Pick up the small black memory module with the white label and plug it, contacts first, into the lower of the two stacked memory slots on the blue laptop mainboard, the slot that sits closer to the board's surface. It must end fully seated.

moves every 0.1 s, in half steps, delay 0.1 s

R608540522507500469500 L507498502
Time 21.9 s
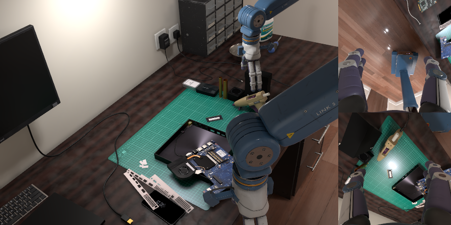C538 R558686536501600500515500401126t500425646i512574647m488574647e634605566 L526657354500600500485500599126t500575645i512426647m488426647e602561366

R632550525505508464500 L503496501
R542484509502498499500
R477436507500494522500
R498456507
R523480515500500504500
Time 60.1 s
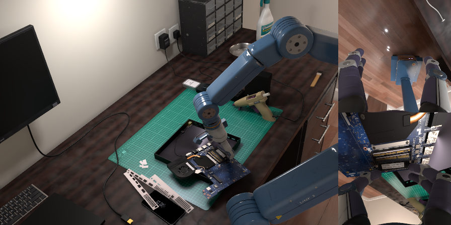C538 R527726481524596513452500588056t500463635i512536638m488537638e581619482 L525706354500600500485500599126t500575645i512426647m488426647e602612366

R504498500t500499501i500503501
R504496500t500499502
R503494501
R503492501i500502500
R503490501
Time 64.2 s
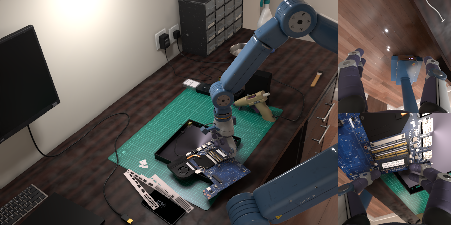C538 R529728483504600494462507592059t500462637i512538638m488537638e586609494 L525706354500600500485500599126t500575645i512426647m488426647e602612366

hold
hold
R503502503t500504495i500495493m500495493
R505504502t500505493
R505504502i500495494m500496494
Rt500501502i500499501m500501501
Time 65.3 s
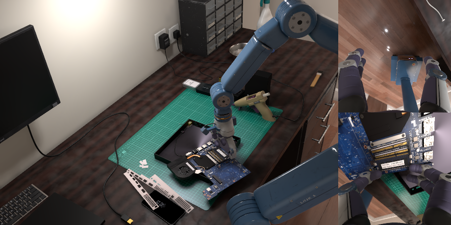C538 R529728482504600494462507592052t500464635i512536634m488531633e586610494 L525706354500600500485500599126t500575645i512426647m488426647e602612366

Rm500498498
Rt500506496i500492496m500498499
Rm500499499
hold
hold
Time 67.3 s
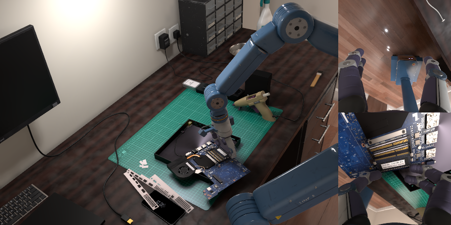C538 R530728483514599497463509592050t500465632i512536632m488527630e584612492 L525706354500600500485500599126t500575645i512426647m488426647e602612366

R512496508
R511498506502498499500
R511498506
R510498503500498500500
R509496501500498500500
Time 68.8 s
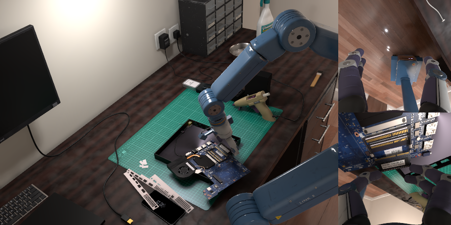C538 R532725485525596515458497591050t500465632i512536632m488527630e583615484 L525706354500600500485500599126t500575645i512426647m488426647e602612366

hold
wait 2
R504500500501500497500
R503502501
R502504499
R503504501
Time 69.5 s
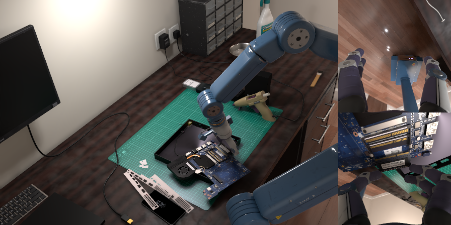C538 R532725485527595516458497591050t500465632i512536632m488527630e582616484 L525706354500600500485500599126t500575645i512426647m488426647e602612366

R502502499
R499500498
R499498496
R496498495
R494498496
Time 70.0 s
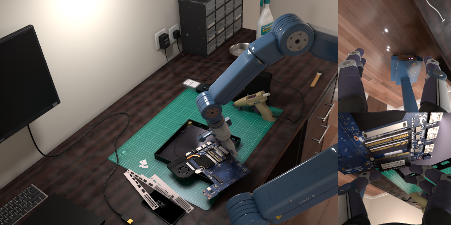C538 R531726484527595516458497591050t500465632i512536632m488527630e581617483 L525706354500600500485500599126t500575645i512426647m488426647e602612366

R496500495
R498500494
R500500496
R502498499
hold
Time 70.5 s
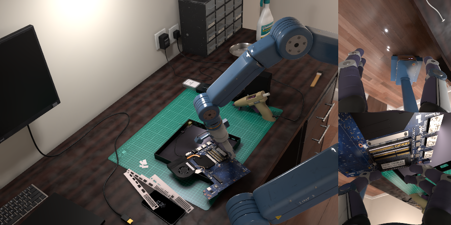C538 R529727483527595516458497591050t500465632i512536632m488527630e580619482 L525706354500600500485500599126t500575645i512426647m488426647e602612366

R501498502
hold
hold
R504498499
hold
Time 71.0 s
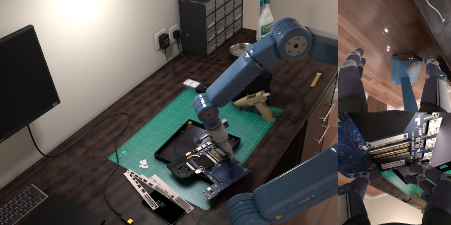C538 R528727483527595516458497591050t500465632i512536632m488527630e580620482 L525706354500600500485500599126t500575645i512426647m488426647e602612366

R504498499
hold
R503498501
R503498501
R502498499
hold
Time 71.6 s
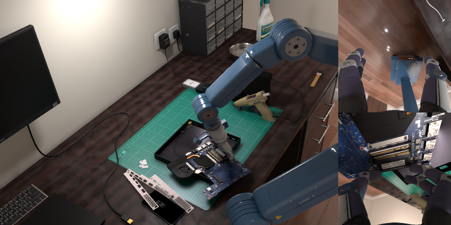C538 R528727482527595516458497591050t500465632i512536632m488527630e580620482 L525706354500600500485500599126t500575645i512426647m488426647e602612366

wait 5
Rt500503499i500494499m500503502
Rt500500501i500497502m500507505
Ri500499503m500507505
Ri500499502m500505503
Ri500499501
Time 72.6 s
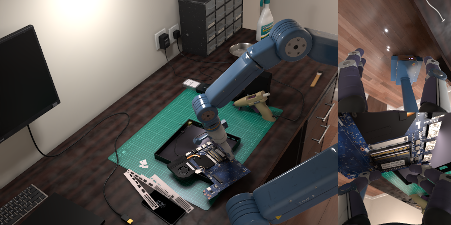C538 R528727482527595516458497591053t500464633i512536634m488533634e580620481 L525706354500600500485500599126t500575645i512426647m488426647e602612366

R504496500t500500499
hold
R503496501t500499500i500499500
Rt500499500i500499500
R504496500
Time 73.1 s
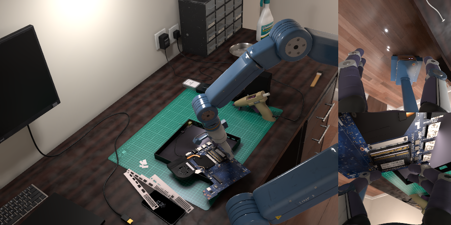C538 R528727482527595516458496591053t500464633i512535635m488535635e580620481 L525706354500600500485500599126t500575645i512426647m488426647e602612366

Rt500499500
hold
hold
R504496500503500501500t500498503i500503504m500503503
R504494500505500502500i500504505m500503504
Rt500499503
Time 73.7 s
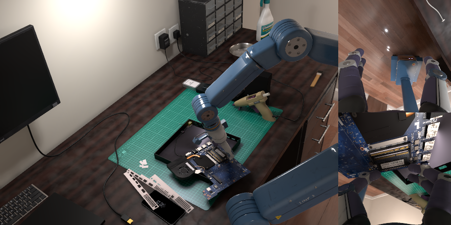C538 R528726482527595517458496591056t500463634i512535636m488535635e580620481 L525706354500600500485500599126t500575645i512426647m488426647e602612366

R504496500
R503496501i500499499
hold
Rt500499500
hold
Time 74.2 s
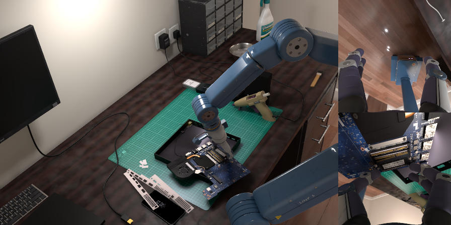C538 R527726482526595518458494591060t500461637i512537638m488538639e580620480 L525706354500600500485500599126t500575645i512426647m488426647e602612366

hold
R505494502
R505492502
R505494502496496506500
R508498503494492511500
R509500505492492514500
R507498506492492514500
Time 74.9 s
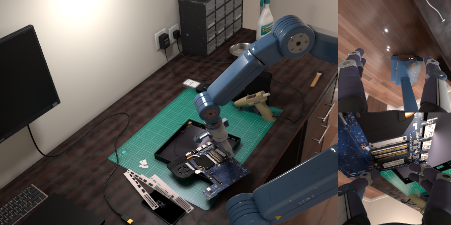C538 R528725482522596516456495590060t500461637i512537638m488538639e582617481 L525706354500600500485500599126t500575645i512426647m488426647e602612366

R507498506494490513500
R507500506494490513500
R506498504
hold
hold
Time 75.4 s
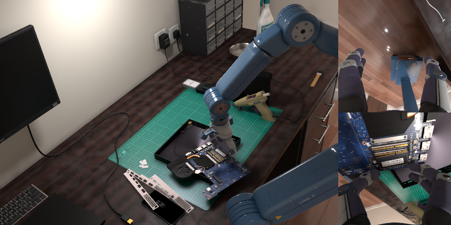C538 R528725483510599512450495586060t500461637i512537638m488538639e585611485 L525706354500600500485500599126t500575645i512426647m488426647e602612366

hold
R504498500
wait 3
R505500502
R507502502
R505504502501500502500
hold
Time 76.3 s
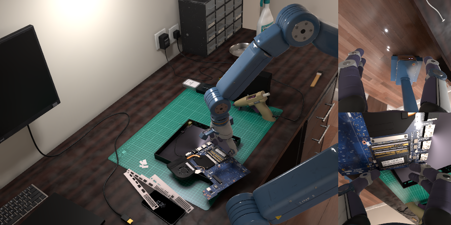C538 R528726483511599512450495586060t500461637i512537638m488538639e585611484 L525706354500600500485500599126t500575645i512426647m488426647e602612366

R503500503
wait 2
R504498500
Rt500502498i500498497m500498497
Rt500503500i500499500m500499500
R503500501t500505500i500497500m500497500
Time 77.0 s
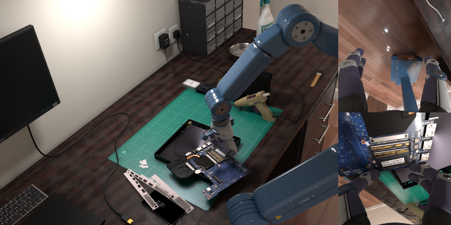C538 R529727483510599512450494586057t500462636i512536637m488536637e585611484 L525706354500600500485500599126t500575645i512426647m488426647e602612366

Rt500501500i500500499m500500499
Rt500501500i500498499m500498499
R505500502t500503499i500496498m500497498
Rt500505499i500495499m500496499
Ri500495499m500496499
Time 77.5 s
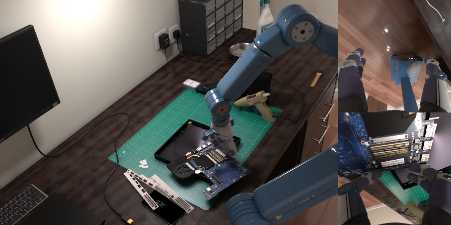C538 R529727483510599512450494586052t500466636i512535636m488534636e585611484 L525706354500600500485500599126t500575645i512426647m488426647e602612366

Rt500503499i500496499m500498499
hold
Rt500502498i500497498m500500499
Rt500501498i500498498m500501499
R503498503500498500500t500500499i500499499m500502500
R503496503500496500500t500500499
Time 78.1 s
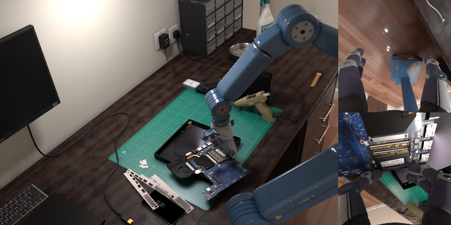C538 R529727483510599513450494586050t500466635i512534635m488531635e585611484 L525706354500600500485500599126t500575645i512426647m488426647e602612366

R503496503499496498500m500502500
R503494501496500495500t500500499i500499500m500502500
R503494501495502493500i500501500
R503496501497502493500t500499500
hold
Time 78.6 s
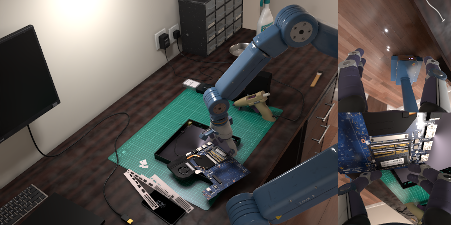C538 R529726484513599510448498586052t500465634i512535635m488534635e584612486 L525706354500600500485500599126t500575645i512426647m488426647e602612366

hold
R505496502500500500500t500499500m500502500
hold
hold
hold
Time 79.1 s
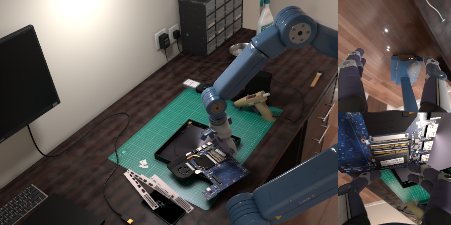C538 R529726484515598510449499586054t500464634i512535635m488535635e584613486 L525706354500600500485500599126t500575645i512426647m488426647e602612366

hold
R504498500
R506498500500502500500
R504498499500506500500
R504498499500506500500
R504498499501506502500
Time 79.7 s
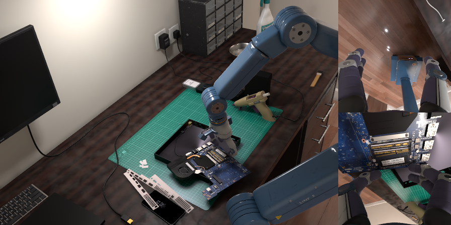C538 R529726483516598509450499587055t500464634i512535635m488536635e584613486 L525706354500600500485500599126t500575645i512426647m488426647e602612366

R504498499501506502500
R504498499500506500500
R503498501500506500500
R503498501500504500500
R504498499500504500500
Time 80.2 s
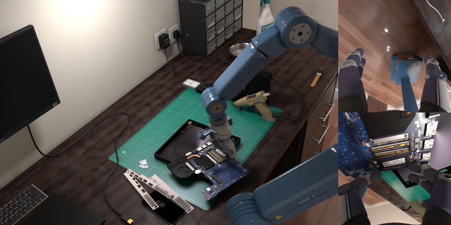C538 R529726483516598509455499589055t500464634i512535635m488536635e583613486 L525706354500600500485500599126t500575645i512426647m488426647e602612366

hold
hold
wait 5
R503496503
R503494503501500502500
R503494503500496506500
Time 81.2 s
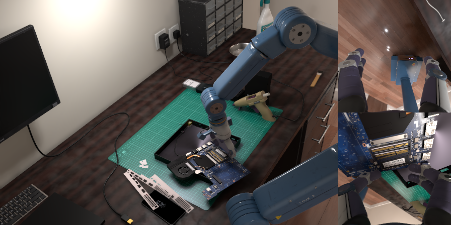C538 R529726483516598508457499590055t500464634i512535635m488536635e583613485 L525706354500600500485500599126t500575645i512426647m488426647e602612366

R505498502503492512500
R506500504504490516500
R504500505501490514500
hold
hold
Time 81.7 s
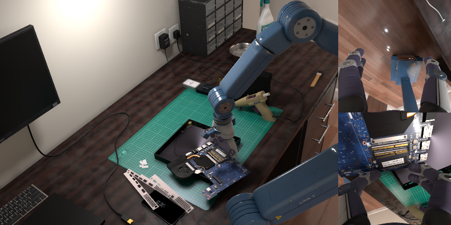C538 R528726483505599510451493587055t500464634i512535635m488536635e586609485 L525706354500600500485500599126t500575645i512426647m488426647e602612366

R503498501501500502500
hold
hold
R505496502
hold
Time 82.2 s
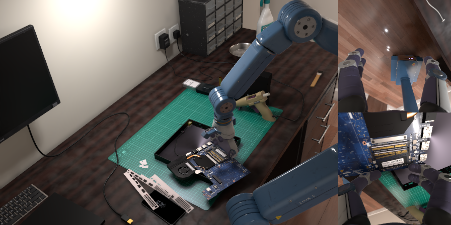C538 R528726483504599511450493587055t500464634i512535635m488536635e586608485 L525706354500600500485500599126t500575645i512426647m488426647e602612366

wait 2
Rt500498502i500502502m500502503
R505500502
Ri500501502m500501502
R505500502t500500501
Rt500500501
hold
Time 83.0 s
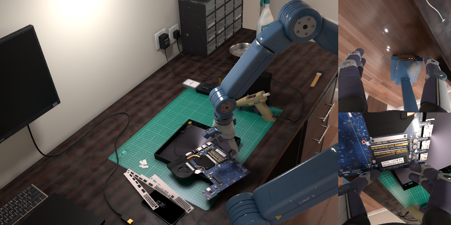C538 R529726483504599511450493587058t500462637i512537637m488538637e586608486 L525706354500600500485500599126t500575645i512426647m488426647e602612366

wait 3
R503502501500498500500t500501499i500499500m500498500
R503504501t500504499i500497500m500496500
R503502501t500501500i500499500m500499500
Rt500503499i500498499m500498499
Rt500505499i500496499m500497499
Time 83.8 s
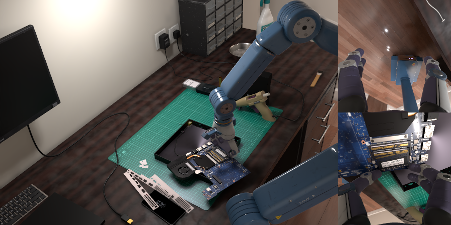C538 R529727483504599511450493586055t500464636i512536637m488535637e586609486 L525706354500600500485500599126t500575645i512426647m488426647e602612366

Ri500495499m500496499
Rt500504498
Ri500496499m500498499
hold
Rt500503499
Rt500502499m500501499
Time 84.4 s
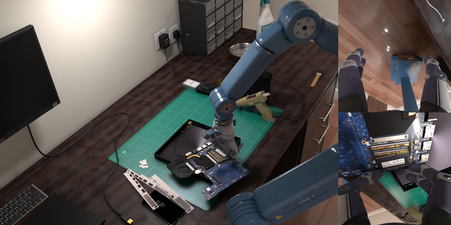C538 R529727483504599511450493586051t500466635i512536637m488531636e586609485 L525706354500600500485500599126t500575645i512426647m488426647e602612366

Ri500497498
hold
Rt500504498i500495498m500499499
R503498501t500505498
Ri500494498
hold
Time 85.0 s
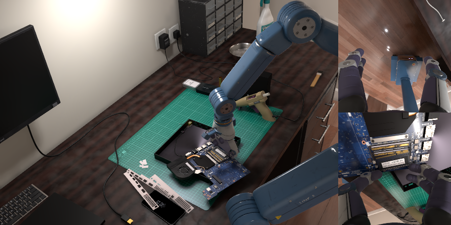C538 R529727483504599511450493586051t500466634i512536636m488531634e586609485 L525706354500600500485500599126t500575645i512426647m488426647e602612366

hold
hold
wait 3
R503498503500498500500
hold
R503496503501498497500
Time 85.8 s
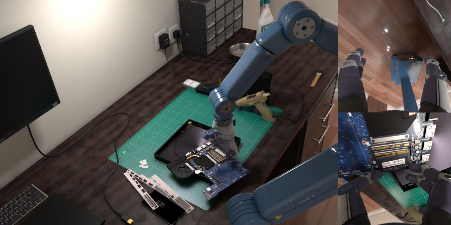C538 R528727483504599510449493586051t500466634i512536636m488531634e586609486 L525706354500600500485500599126t500575645i512426647m488426647e602612366

R503496503500500494500
R503496501498500494500
R503496501498502494500
hold
hold
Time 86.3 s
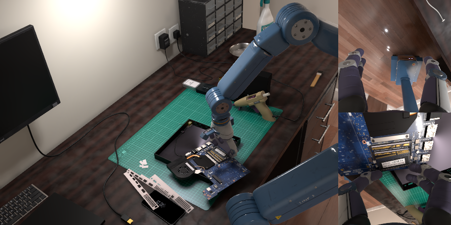C538 R528727483509599509449497586051t500466634i512536636m488531634e585610486 L525706354500600500485500599126t500575645i512426647m488426647e602612366

hold
hold
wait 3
R504496500501502497500
R504494500503502497500
R504496499505504496500
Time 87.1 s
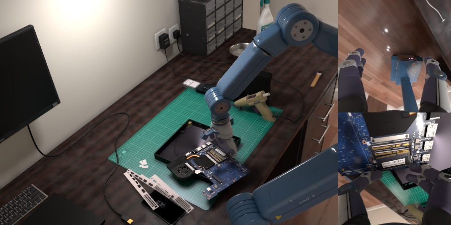C538 R529727483510599510450497586050t500466634i512536636m488531634e585611486 L525706354500600500485500599126t500575645i512426647m488426647e602612366

R501498497503506497500
R504498499502508499500
R504498499500506500500
R504498499500506500500t500502499i500496499m500499499
R504498499500508500500t500501499i500498499
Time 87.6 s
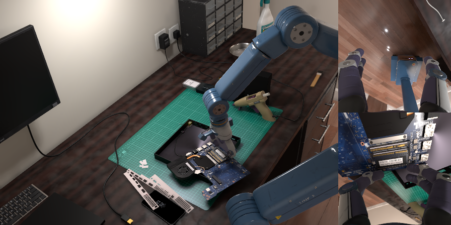C538 R528727483513599511454496589044t500470632i512531634m488531634e584612484 L525706354500600500485500599126t500575645i512426647m488426647e602612366

Rm500499499
Rt500498498i500500497m500500497
hold
Ri500499496
hold
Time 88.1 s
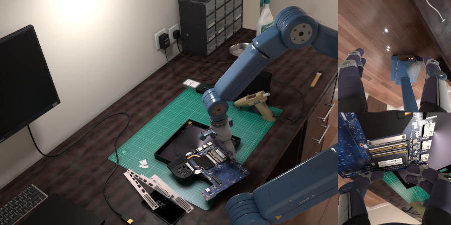C538 R528727482513599510457496590044t500469630i512531632m488530631e584612484 L525706354500600500485500599126t500575645i512426647m488426647e602612366

Ri500498497
hold
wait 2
Ri500499500
R504498500
Ri500499501
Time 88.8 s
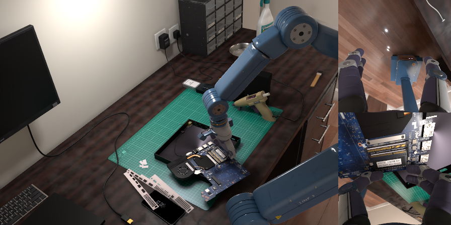C538 R528727482513599510457496590044t500469630i512530629m488530631e584612484 L525706354500600500485500599126t500575645i512426647m488426647e602612366

hold
Ri500500501
hold
hold
hold
R503500503
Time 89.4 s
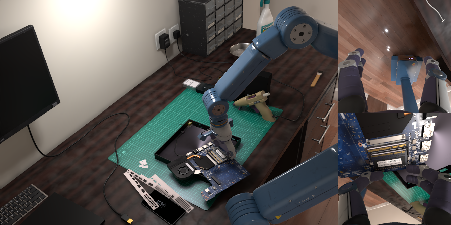C538 R528727482513599510457496590044t500469630i512530631m488530631e584612484 L525706354500600500485500599126t500575645i512426647m488426647e602612366

hold
R504500500
R504500500
hold
hold
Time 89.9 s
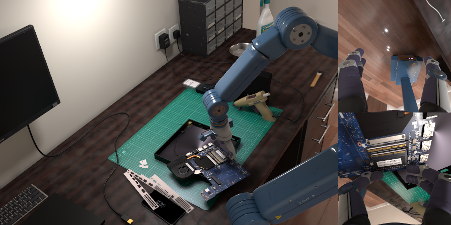C538 R529727482513599510457496590044t500469630i512530631m488530631e584613484 L525706354500600500485500599126t500575645i512426647m488426647e602612366

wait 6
R505498502
R506498504
R506498504499500498500
R503498503500500496500
R503498501502502493500
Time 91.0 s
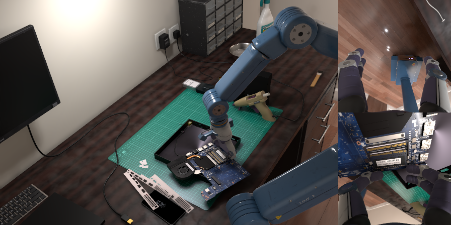C538 R529727483514598510457497590044t500469630i512530631m488530631e584613485 L525706354500600500485500599126t500575645i512426647m488426647e602612366

R502498499503502492500
R504498500504500494500
R504496500
hold
hold
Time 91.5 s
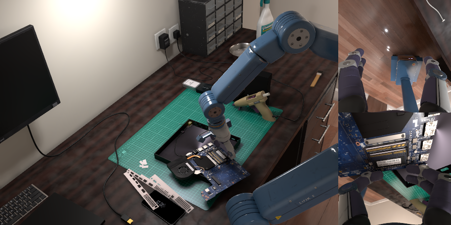C538 R529727483519597512457497590044t500469630i512530631m488530631e582615484 L525706354500600500485500599126t500575645i512426647m488426647e602612366

hold
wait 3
R503492503t500496504i500508507m500507507
R503486503t500493507
R504482500
R503480501m500502502
